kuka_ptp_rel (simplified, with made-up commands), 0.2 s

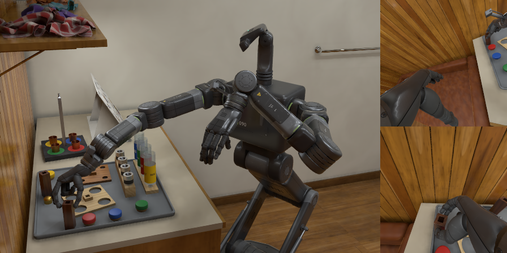R joints 85 19 -81 38 50 -46 89, 798 -230 919, 40 38 -83, 69 -73 0, 39, tips 15 21 124, 24 74 125, 6 75 125, -10 40 65, -21 39 59. L joints 93 34 -52 105 63 -111 56, 499 149 1135, -1 0 -100, -100 0 1, 96, tips 15 12 123, 21 -106 124, 4 -106 125, -13 -107 122, -28 -104 102. Torso joints 261. Base. Camera 1366 825 1665, -69 -62 -38, -68 74 1

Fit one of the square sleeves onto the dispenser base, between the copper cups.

R: PTP_REL {A1 -0.15, A2 -0.10, A3 0.00, A4 -0.07, A5 -0.15, A6 0.11, A7 0.14}
R: GRIP(41.9)
